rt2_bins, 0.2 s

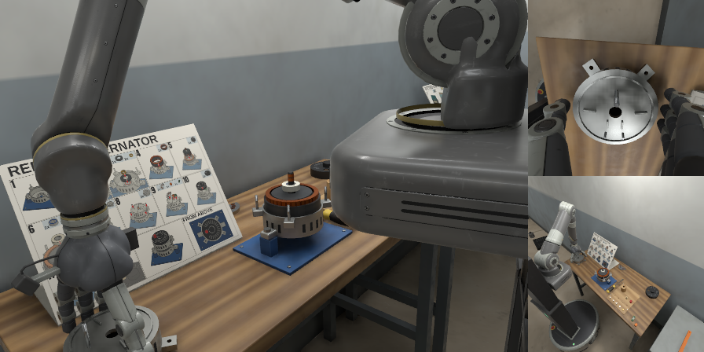R 483 217 33, 0 0 -100, 97 -25 0, 152, tips 0 -91 176, 30 90 178, 0 89 178, -30 89 178. Base. Camera 21 530 433, 47 -82 -31, -88 -48 -7

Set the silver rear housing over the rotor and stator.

0 127 128 125 128 128 128 0 128 128 128 128 128 128 128 128 128 128 128 128 128 128 128
